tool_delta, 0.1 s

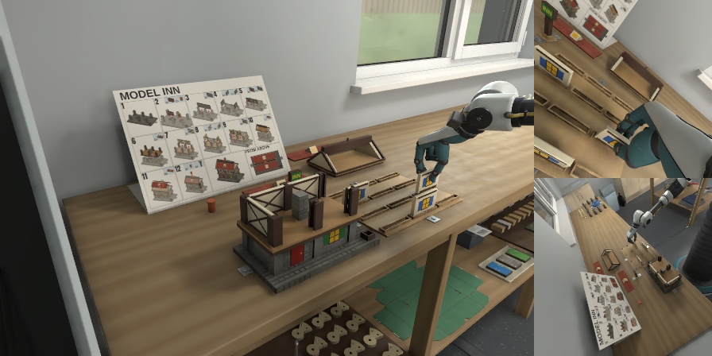R 393 349 808, 0 100 0, -55 0 83, 4, tips 15 37 124, 24 56 126, 6 56 125, -10 41 63, -21 39 57. Base. Camera 400, -1 40 92, 100 2 0

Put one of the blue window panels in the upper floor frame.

R513500457501499492496t501508497i499494498m500495498r500500498l501501498 B500500500
